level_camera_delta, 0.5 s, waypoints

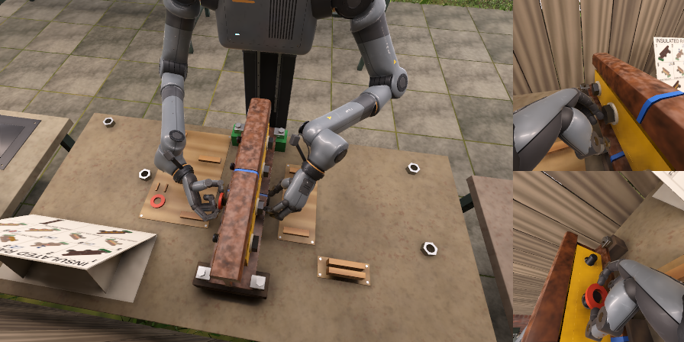R -96 685 307, 99 0 -17, -15 42 -90, 26, tips 17 18 107, 27 75 109, 6 45 63, -14 43 57. L 42 682 306, -61 79 9, 15 1 99, 34, tips 16 -21 123, 26 -72 124, 6 -72 125, -13 -40 66. Base. Camera 795, 0 86 51, 100 0 0

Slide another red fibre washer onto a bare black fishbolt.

R506500499500500500485t501505499i500496499m500500500r500500500 L499500500500500500501t500500500i500498500m500499500r500500500 B500500500
